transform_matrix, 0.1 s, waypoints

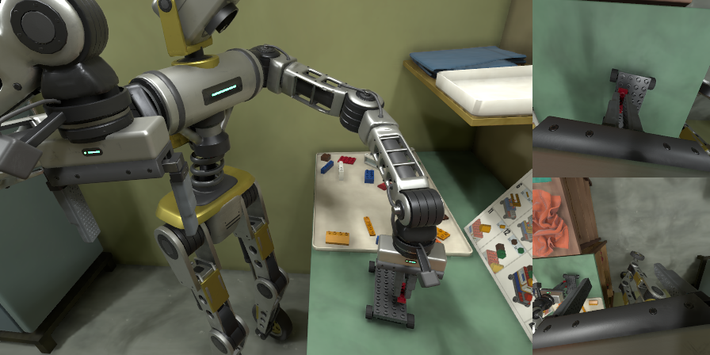R 289 -340 401, 0 0 -100, -81 -59 0, 110. L 519 7 75, -1 0 -100, -95 -30 1, 8. Base. Camera 587 -455 609, -56 66 -51, 80 60 -10
right matrix: 0.585 -0.811 -0.001 0.289 -0.811 -0.585 -0.004 -0.340 0.003 0.004 -1.000 0.401; gripper: 0.110
left matrix: 0.297 -0.955 -0.007 0.519 -0.955 -0.297 0.004 0.007 -0.006 0.006 -1.000 0.075; gripper: 0.008
base: 0.000 0.000 0.000

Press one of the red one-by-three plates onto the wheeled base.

right matrix: 0.592 -0.806 -0.001 0.289 -0.806 -0.592 -0.004 -0.340 0.002 0.003 -1.000 0.400
left matrix: 0.304 -0.953 0.004 0.530 -0.953 -0.304 -0.001 -0.012 0.002 -0.003 -1.000 0.062; gripper: 0.000
